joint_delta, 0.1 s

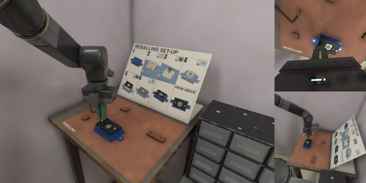R joints -52 43 81 0 56 -171, 439 373 56, 0 0 -100, 67 -74 0, 7. Torso joints 395. Base. Camera 276 -117 402, 50 75 -44, 83 -55 0

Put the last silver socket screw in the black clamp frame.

R500502501500498500493 B500500500
